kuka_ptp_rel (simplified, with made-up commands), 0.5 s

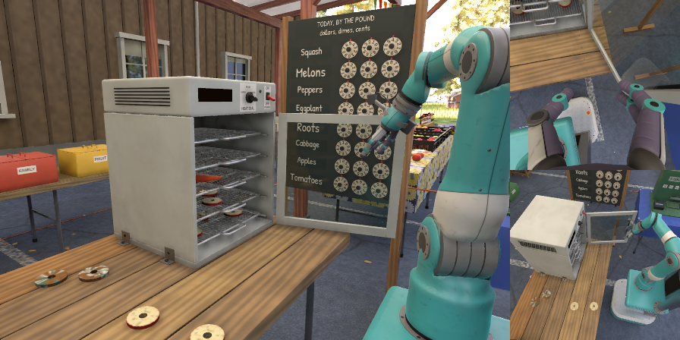R joints 64 -16 112 7 75 5, 272 -226 999, 53 -15 -83, -16 -98 8, 60, tips 0 -37 123, 10 38 124, -10 37 123. Torso joints 371. Camera 48 627 1125, 55 -81 -21, -82 -57 1

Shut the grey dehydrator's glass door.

PTP_REL {A1 11.98, A2 9.31, A3 -18.38, A4 -12.92, A5 9.52, A6 -1.29}
GRIP(60.8)
